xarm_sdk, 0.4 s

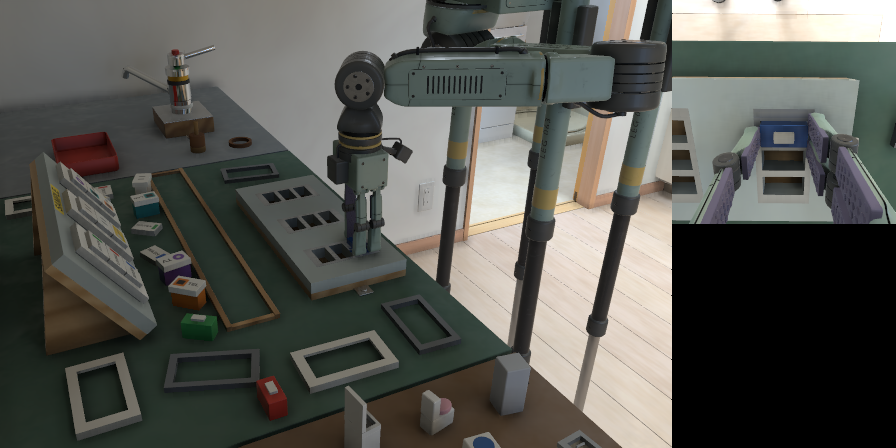R 528 190 53, 0 0 -100, 0 100 0, 42. Base. Camera 946 974 540, -38 -80 -47, -90 43 0
arm.set_servo_cartesian([528.4, 189.6, 53.4, -179.9, -0.2, 179.7])
arm.set_gripper_position(297)
base.move(0.0, 0.0, 0.0)

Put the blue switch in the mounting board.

arm.set_servo_cartesian([528.1, 189.5, 36.8, -180.0, 0.1, 180.2])
arm.set_gripper_position(211)
base.move(-0.2, 0.2, 0.0)
